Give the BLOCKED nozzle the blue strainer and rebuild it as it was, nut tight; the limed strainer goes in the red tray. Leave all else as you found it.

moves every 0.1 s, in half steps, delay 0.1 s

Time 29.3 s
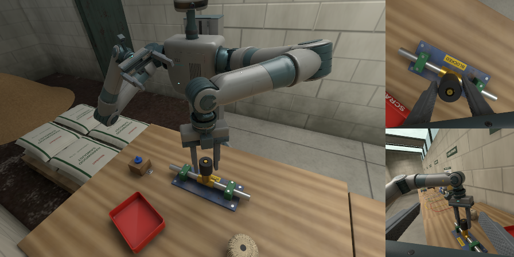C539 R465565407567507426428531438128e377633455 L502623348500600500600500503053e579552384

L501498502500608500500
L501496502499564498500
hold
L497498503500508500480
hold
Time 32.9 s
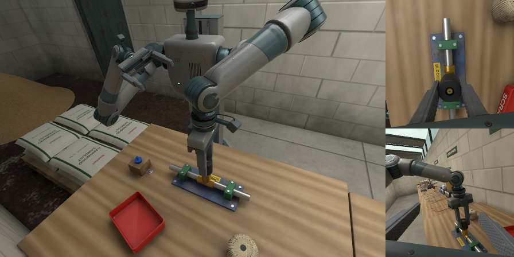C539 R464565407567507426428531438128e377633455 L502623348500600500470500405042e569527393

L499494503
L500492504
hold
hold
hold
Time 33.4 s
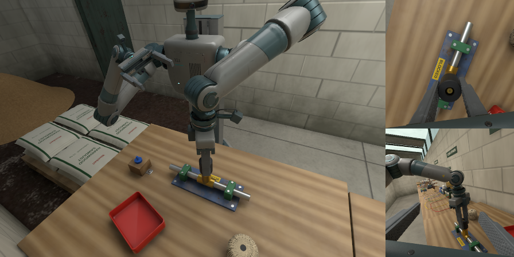C539 R464565407567507426428531438128e377633455 L502622348500600500501500400042e569527394

R501500502500500500496 L501494502
R508506490502500505500 L499478503
R518516476507500510490 L499460503
R533532452513500518500 L499440503e499488507
R546546433518502525489 L501428502e503490507
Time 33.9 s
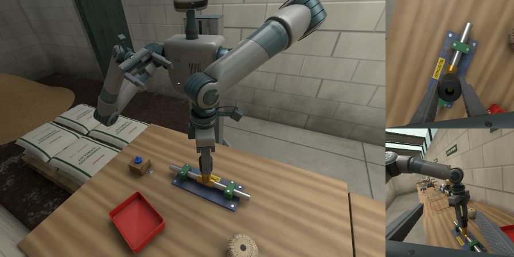C539 R466566405566510426427531439114e378632454 L502619348500600500501500400042e569525394

R555558418522502529500 L507420497e515500504
R560562409526502532489 L520420486496500500500e527502505
R562566406527502534500 L551442463483504501500e551506512
R562566406527502536489 L582468439470508503500e577510520
R562566406526502537500 L606490419462510504500e597520524
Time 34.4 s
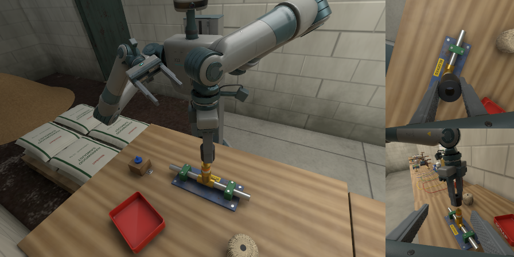C539 R476578389562534429421525443092e385623444 L505605346500600497500497400042e574524397

R561564406526502537489 L615498410459510506500e605528527
R561564406526502537500 L617500409458510504500e605536529
R559564407526502537489 L615502410458510504500
R557564408525504535500 L610500414458510504500
R557562408525504535490 L604500420460510503500
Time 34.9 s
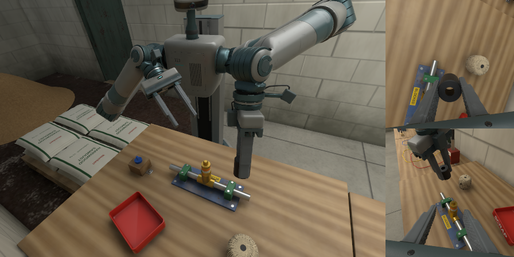C539 R489592369549561438416514448059e399609432 L528604328495595470493469405042e596530403

R554558412524502533500 L587498434468508502500
R550554418523502531496 L564498453477506502500e552542514
R538542434518502525500 L536496473
R528530454513502518500
R515516475 L504496498496500500500
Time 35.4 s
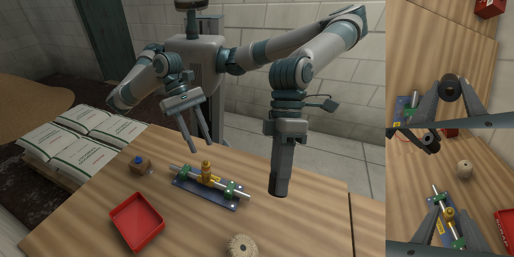C539 R501604350531581450413503450045e419595424 L545605314491587451489450414042e611538408

L499496503497500499500
hold
hold
R501498502500500500500
hold
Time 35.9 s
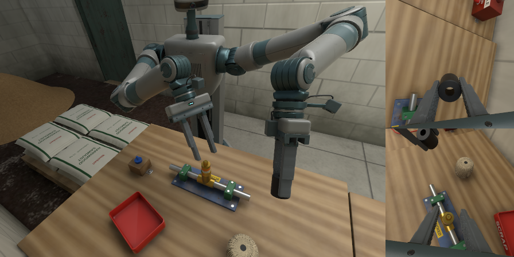C539 R503606347528583452413500451045e424592423 L545605314491586450489449415042e611538408

R499496503
hold
R497506503
R499522503
R498540501
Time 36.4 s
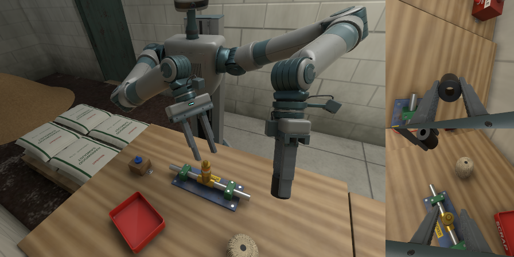C539 R503607347528583452413500451045e424592423 L545605314491586450489449415042e611539408

R498550501
R497552503498500501500
R497548503e500540504
R497536503
R499520503
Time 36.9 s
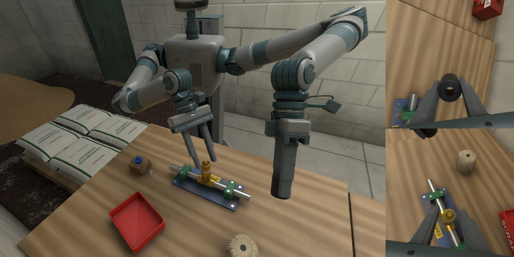C539 R503617347527583452413500451045e423599424 L545605314491586450489449415042e611538408

R499508503
hold
hold
R499498503500500500479
hold
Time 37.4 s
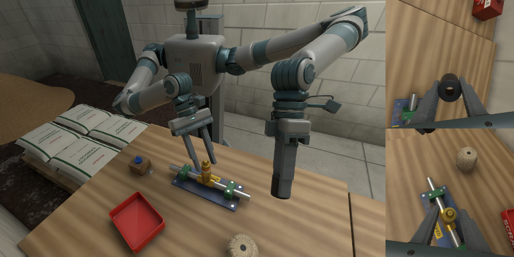C539 R503619347527583452413500451045e423601424 L545605314491586450489449415042e611538408

hold
hold
hold
R499496503500500500495
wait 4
R498494505
hold
hold
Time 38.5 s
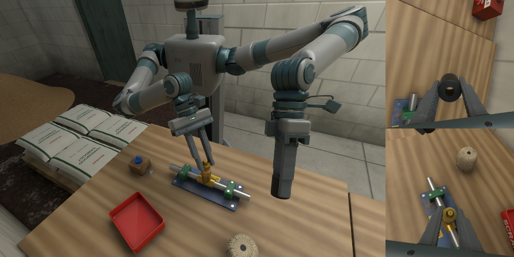C539 R503619347527583452413500451029e423601424 L545605314491586450489449415042e611538408

R498496505
hold
hold
hold
R499482503
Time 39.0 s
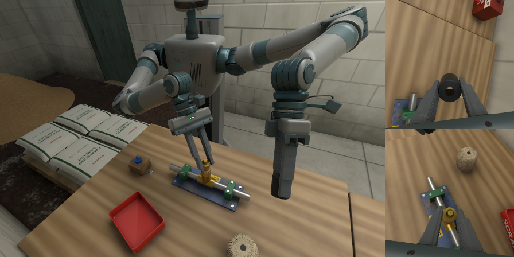C539 R502619347527583452413500451029e423601424 L545605314491586450489449415042e611538408

R497466503
R494446505
R485440511500502500500
R453452526500508500500
R417474544500514500500
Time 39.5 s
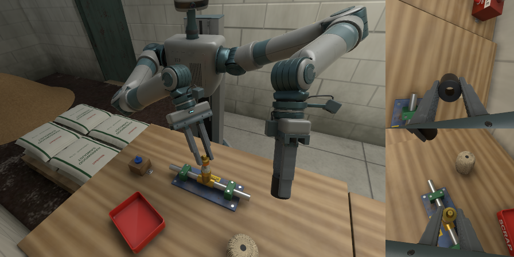C539 R502612347527583452413500451029e423597424 L545605314491586450489449415042e611538408

R388494558500516500500e411532523 L497496503
R373506564500518500500e400538530
R372510567502518499500e396534537
R372510567503518501500e383506542
R372510567503518501500e378500551
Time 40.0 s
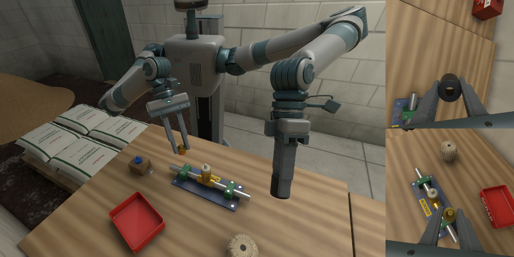C539 R481610358522583448408500461029e405601428 L545605314491586450489449415042e611538408

R370510568501520502500e371480559
R369512570500520500500e378484565
R371512570502520499500
R375512568502518499500
R383510562503516501500e403488573
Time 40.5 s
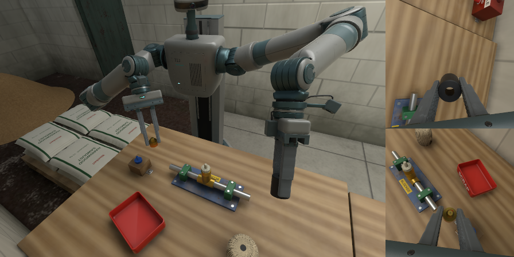C539 R455612371514583446403500474029e379599440 L545605314491586450489449415042e611539408

R404508550503514501500e416482567
R429504537
R458502524500506500500
hold
R494498505500502500500
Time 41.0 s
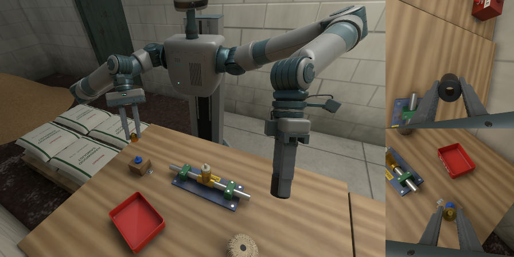C539 R436614380510583446402500482029e364597453 L545604314491586450489449415042e611538408

hold
hold
hold
R502504490
R506512475
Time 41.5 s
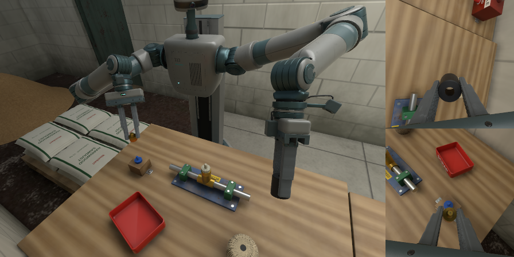C539 R436614381509583446401500483029e363597453 L545605314491586450489449415042e611538408

R510522458
R512528449
R511532456
R507532468497500499500
R504530485
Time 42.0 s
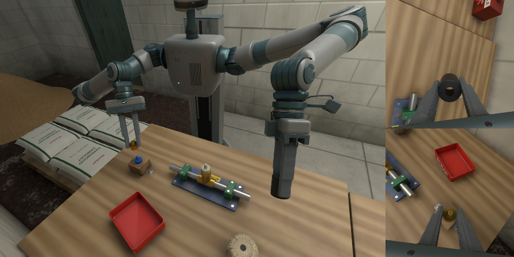C539 R437619372509584446401500483029e367600450 L545605314491586450489449415042e611538408

R500528496
R500524500
R499522503
R499520503
R499518503
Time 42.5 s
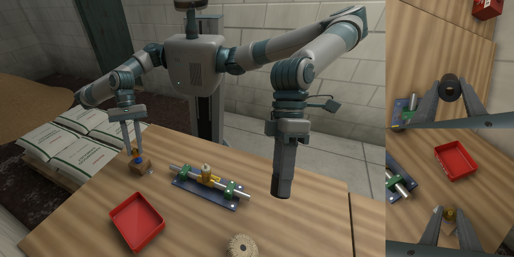C539 R438625370509583445401500483029e368604450 L545605314491586450489449415042e611538408

R499520503
R499522503
R499516503
hold
hold
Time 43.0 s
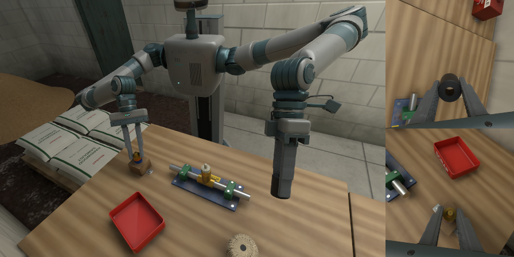C539 R438630370510583445401500483029e367607451 L545605314491586450489449415042e611538408

hold
R499498503500500500517
hold
hold
hold
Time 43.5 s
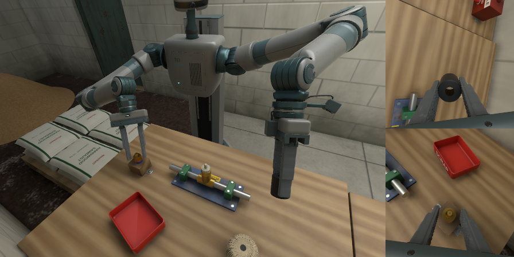C539 R438630370509583445401500483046e367607452 L545605314491586450489449415042e611538408

R499496503
R499482503
R499462503
R503432501
R511410499500498500500
R541406488500494500500
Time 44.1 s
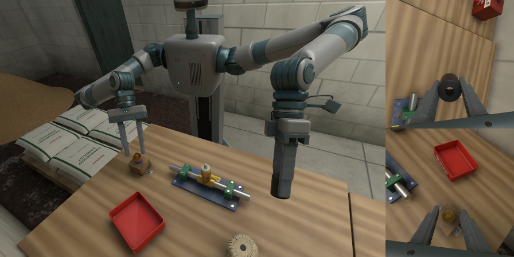C539 R438623370509583445401500483046e368604450 L545605314491586450489449415042e611538408

R571422478500488500500
R601452467500484500500
R616476460497482499500
R623490457497480499500
R626496458497480499500
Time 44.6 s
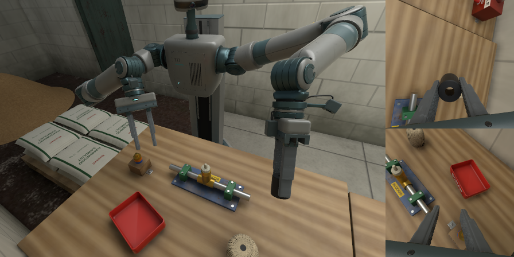C539 R455611364515583446403500474046e379594440 L545605314491586450489449415042e611538408

R628496457497480499500
R628496457497482499500
R628496457497480499500
R626496458497480499500
R620496460497482499500
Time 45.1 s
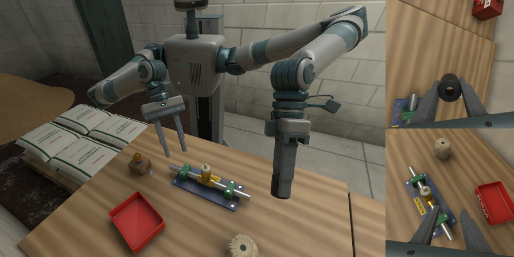C539 R481611354522583449408500461046e398591430 L545605314491586450489449415042e611538408

R613496464497484497500
R591498472497486499500
R565498479497490499500
R537498490497494499500
hold
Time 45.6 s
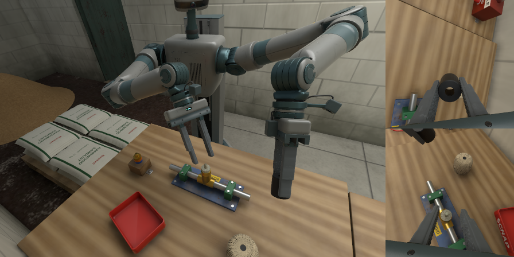C539 R501611347527582450413500451046e416588424 L545605314491586450489449415042e611538408

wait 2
R499496503
hold
R499504503
R499518503
R499532503
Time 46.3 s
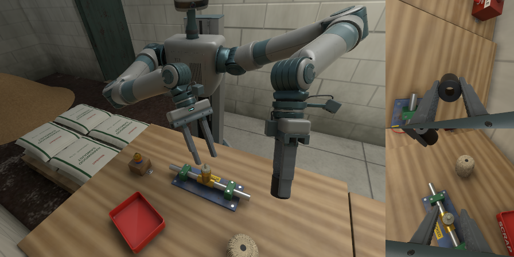C539 R503612347528582450413500451046e418588424 L545605314491586450489449415042e611538408

R498540501
R498542501
R497540503
R497530503
hold
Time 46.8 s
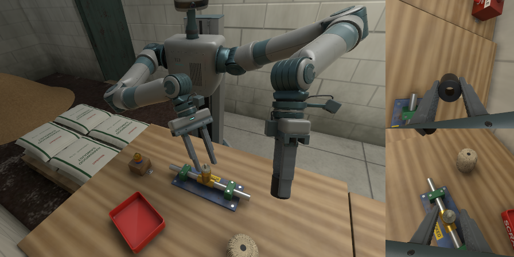C539 R503620347528582450413500451046e417593424 L545605314491586450489449415042e611538408

hold
hold
R499498503500500500479
hold
hold
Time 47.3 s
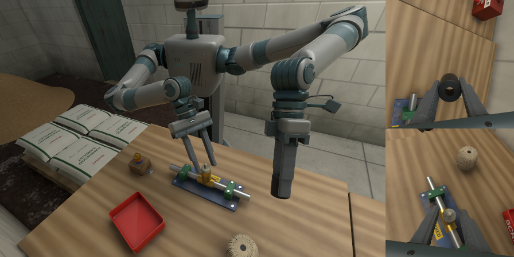C539 R502621347528582450413500451031e416595424 L545605314491586450489449415042e611538408

hold
hold
R500498504500500500495
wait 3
R499482503
R499464503
R499442503
R496432502
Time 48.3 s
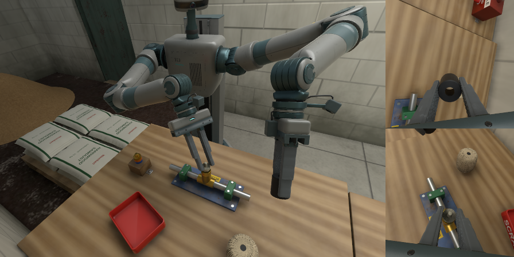C539 R503619347528582450413500451028e417593424 L545605314491586450489449415042e611538408

R479432488496502500500
R458442471492506497500e489478501
R429466451487510495500e468502506
R407492435483514492500 Le497502497
R393508424481518491500
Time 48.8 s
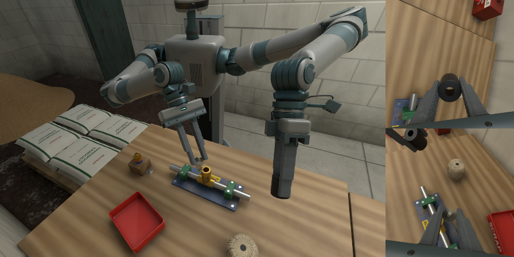C539 R495608341528579446411499454028e415587424 L545605314491586450489449415042e611539408

R388514419479518492500
R389518421479518492500
R388518419480518494500
R387518420480518494500
R385516421480518494500
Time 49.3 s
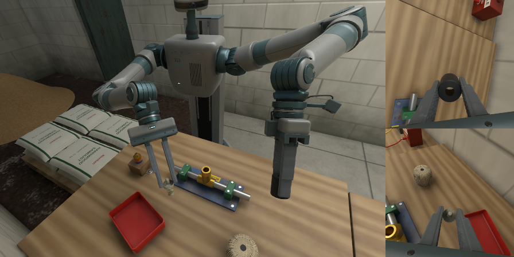C539 R473611324524570432406499465028e403594428 L545605314491586450489449415042e611538408

R389516425479518492500
R396514431480518494500
R417512443484514494500
R440508459488510497500
R465502476492506497500
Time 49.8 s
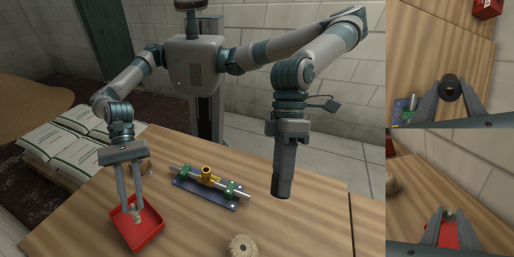C539 R452615309519559422403500477028e397600431 L545605314491586450489449415042e611538408

hold
R493498499
hold
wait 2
R500516504
R500536504
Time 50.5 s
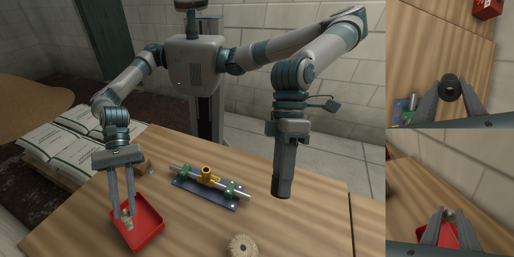C539 R449615307518557420402500478028e396601432 L545605314491586450489449415042e611538408

R500562504
R498576505500500500500
R498580510503500501500
R498574514505500502500
R495556527510500502500
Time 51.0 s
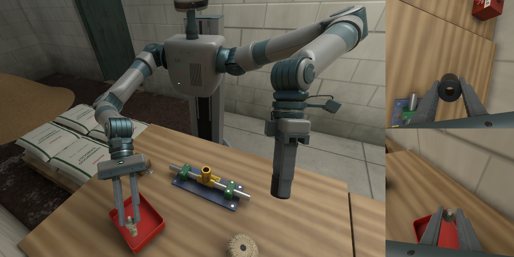C539 R449627307518558420402500479028e396608433 L545605314491586450489449415042e611538408

R491538537515500504500
R489528544521500503500
R489534544527500505500
R492534535527500505500
R494530525522500505500
